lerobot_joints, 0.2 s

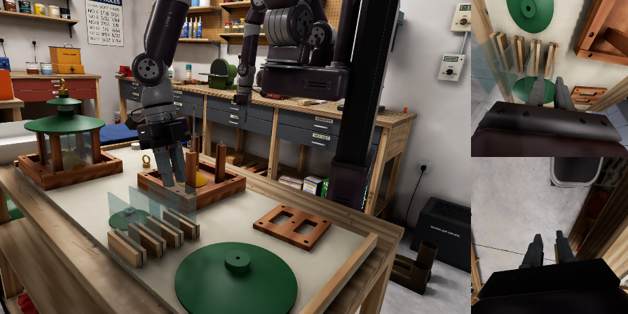R joints 2 31 49 95 3 4 -18, 362 -200 912, 0 0 -100, -22 98 0, 28. L joints 67 39 42 79 -35 30 132, 149 554 927, -30 3 -95, -23 -97 4, 22. Torso joints 849. Base. Camera -225 1024 1175, 42 -85 -31, -88 -46 7
{"right_j1.pos": 2.5, "right_j2.pos": 30.9, "right_j3.pos": 49.1, "right_j4.pos": 95.4, "right_j5.pos": 3.2, "right_j6.pos": 4.3, "right_j7.pos": -18.2, "right_grip.pos": 30, "left_j1.pos": 66.6, "left_j2.pos": 39.5, "left_j3.pos": 42.0, "left_j4.pos": 78.6, "left_j5.pos": -35.0, "left_j6.pos": 29.7, "left_j7.pos": 131.5, "left_grip.pos": 24, "t1.pos": 849.5, "forward.pos": 0.0, "left.pos": 0.0, "turn_left.pos": 0.0}

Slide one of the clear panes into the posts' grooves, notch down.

{"right_j1.pos": 2.5, "right_j2.pos": 30.9, "right_j3.pos": 49.1, "right_j4.pos": 95.4, "right_j5.pos": 3.2, "right_j6.pos": 4.3, "right_j7.pos": -18.3, "right_grip.pos": 30, "left_j1.pos": 66.9, "left_j2.pos": 40.7, "left_j3.pos": 42.7, "left_j4.pos": 77.4, "left_j5.pos": -36.1, "left_j6.pos": 28.9, "left_j7.pos": 132.4, "left_grip.pos": 24, "t1.pos": 849.5, "forward.pos": 0.0, "left.pos": 0.0, "turn_left.pos": 0.0}
